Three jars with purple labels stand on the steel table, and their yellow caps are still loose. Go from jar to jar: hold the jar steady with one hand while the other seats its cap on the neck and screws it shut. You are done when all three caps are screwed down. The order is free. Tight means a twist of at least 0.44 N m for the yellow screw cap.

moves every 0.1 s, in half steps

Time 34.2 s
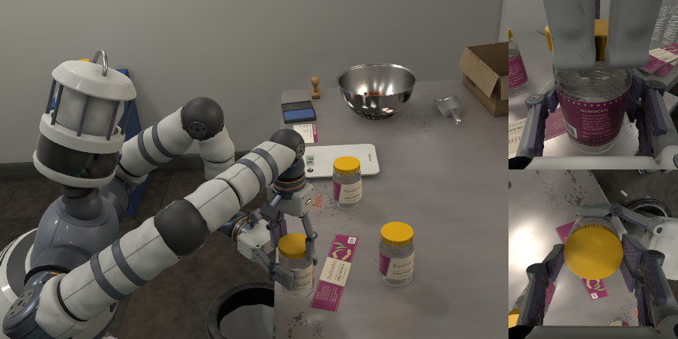C533 R501703489500600500428500570066e456650438 L502720487572515432431500427067e459644521

R500504500500622500500
R502504499500622500500
R502504499500618500500e492490507
R502504499500616500500
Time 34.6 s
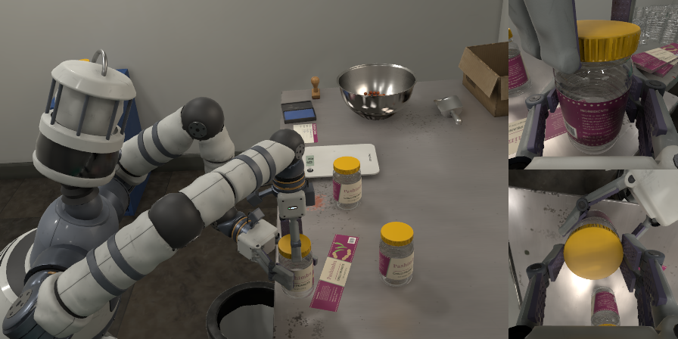C533 R501704489500600500503500600066e455647439 L502720487572515432431500427067e459644521

R502504499500606500500
R502504499500596500500
R502504499500586500500e494494507
R502504499500572500500
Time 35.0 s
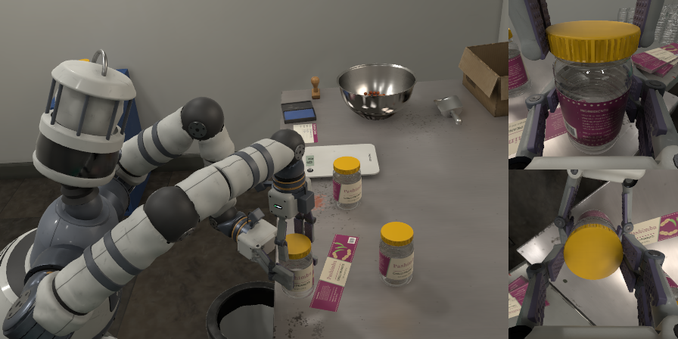C533 R501704489500600500564500577066e453645441 L502720487572515432431500427067e459644521

R502504499499560498500
R502502499499550498500
R502504499500540500500
R502504499500530500500
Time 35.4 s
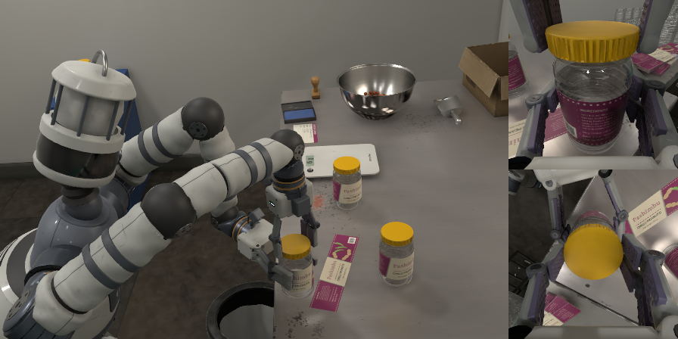C533 R501704489500600500585500553066e452644442 L502720487571514431430500429067e459644521

R502504499500522500500
R502504499499514498500
R502504499499510498500
hold
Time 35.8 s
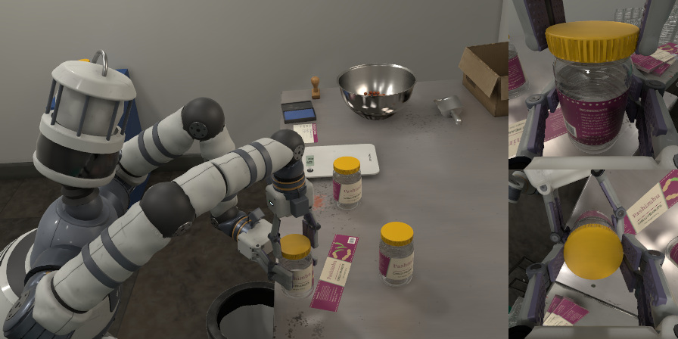C533 R501704489500600500589500546066e451644442 L502720487570514430430501429067e459644521

R502504499500510500500
hold
hold
R502504499500508500527
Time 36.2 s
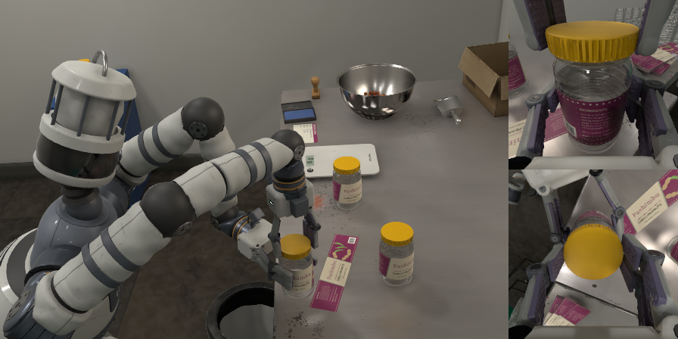C533 R501704489500600500589500545066e452644442 L502720487570514431430501429067e459644521

hold
hold
hold
hold
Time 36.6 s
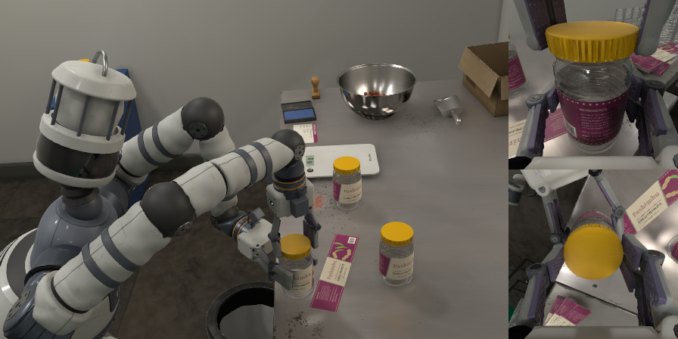C533 R501704489500600500590500544066e452644443 L502720487570514431430500429067e459644521

hold
hold
hold
R500496500
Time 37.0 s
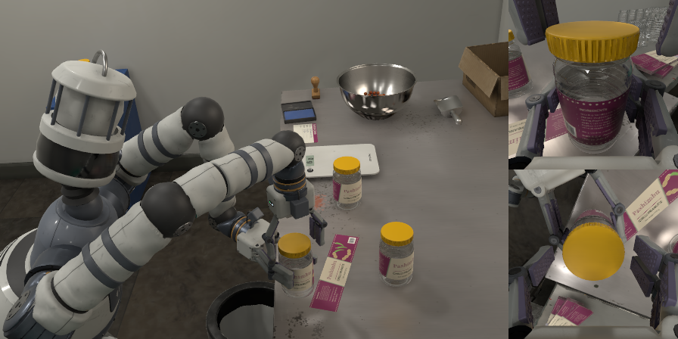C533 R501704488500600500591500542093e452644443 L502719487572514432432500427067e459644521

R500484500
R500468500499496498500
R500446500499476498500
R498432501500450500500 L501500502
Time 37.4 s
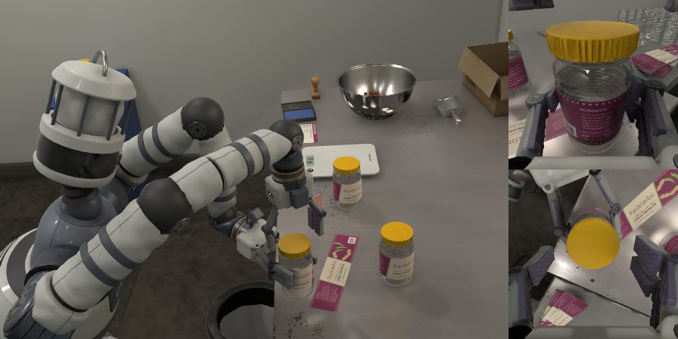C533 R501697488501600500586499551093e450643443 L502720487572514432432500427067e459644521

R498438501501418502500e502506510 L513500510500498500500
R501456502498392501500e506514509 L527502524500494500500
R502478499498378501500 L549502543500490500500
R500492500498376501500 L569502561500486500500
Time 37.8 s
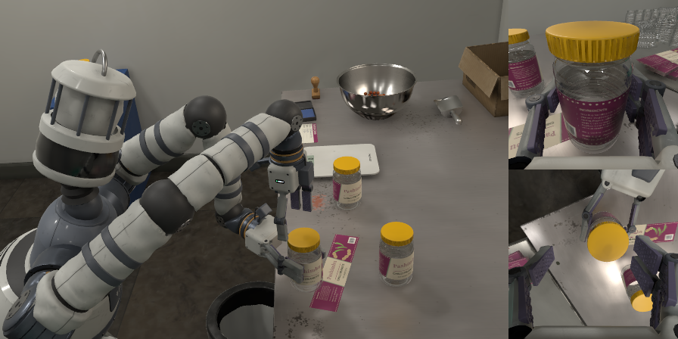C533 R501689489500600500530500595093e451644445 L509720493575513435435500424067e460645524

R500502500500378500500 L583502573501482502500
R500502500500378500500 L589502579501480502500e508508531
R500500500500378500500 L589500579501478502500
R500500500500378500500 L590502581500478500500
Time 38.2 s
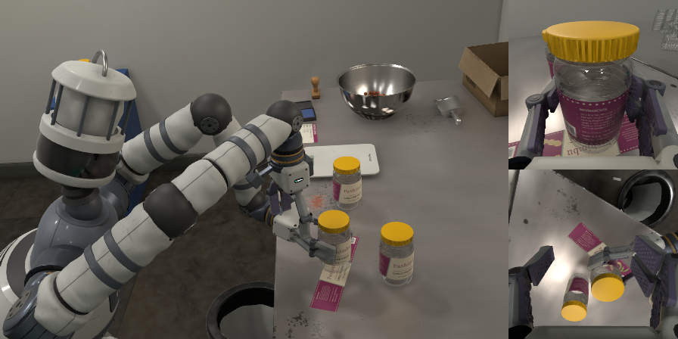C533 R501689489500600500457500590093e452646444 L525720506581514444443500418067e462647531

R500500500499378498500 L590500581500478500500
R500502500497378499500e509512496 L591502582500480500500
R500500500498378501500 L591502582502478499500
R502500499500378500500 L591502582502478499500e514532520
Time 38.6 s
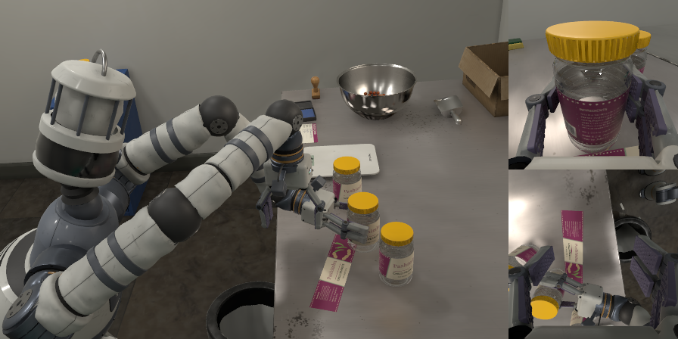C533 R501689489500600500404500527093e454647443 L543720522588513455454500411067e465652538

R500500500500378500500 L589502579501478502500e516536518
R500500500500376500500 L584504576501480502500e514538520
R501500502500378500500 L567510562500482500500e513538516
R500502500500378500500 L549524547500486500500e513542512
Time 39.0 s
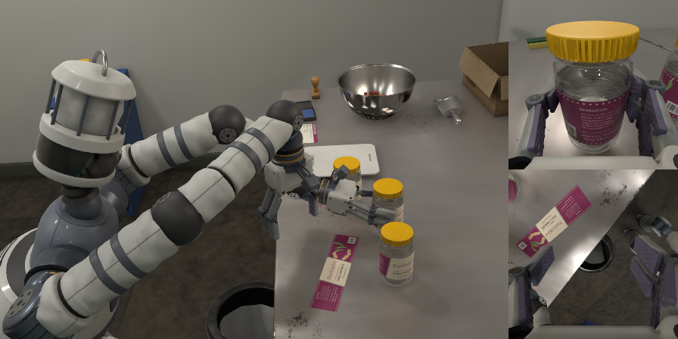C533 R501689489500600500422500437093e455649443 L561722538593514467466500406067e468660542

R499500498500378500500 L527528526
R500500500500378500500 L511528511
R499500503500378500500 L501522504
R500500500499380498500 L500512500
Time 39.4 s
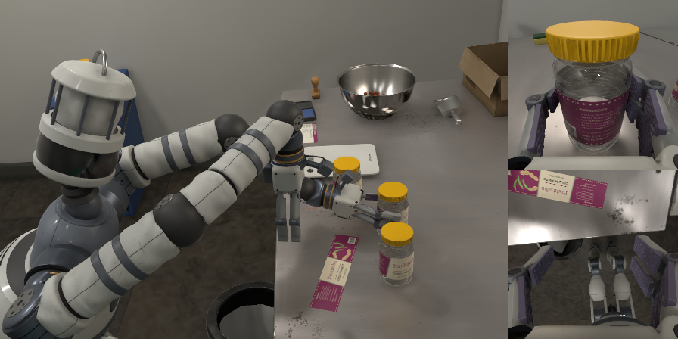C533 R501689489500600500495500400093e455650443 L563727540594514469469500405067e469666544

R500500500499400498500 L500506500
R500500500500426500500e504510500
R500500500500460500500
hold
